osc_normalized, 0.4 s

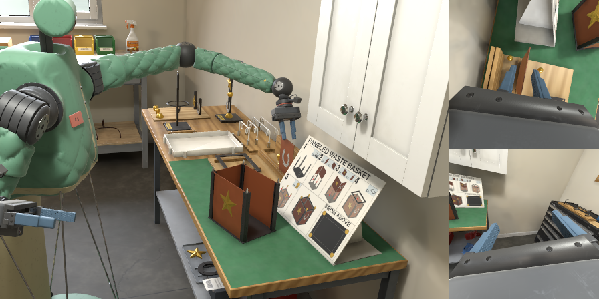R 346 -627 341, 100 3 -7, 6 -90 42, 110. L 877 364 205, 20 -49 -85, -93 -38 0, 33. Camera 726 -1423 846, -6 93 -37, 100 8 5

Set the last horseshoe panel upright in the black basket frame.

[0.003, 0.001, 0.000, 0.000, 0.000, 0.000, -1.00, -0.001, 0.002, -0.137, -0.014, -0.001, 0.000, 0.40]
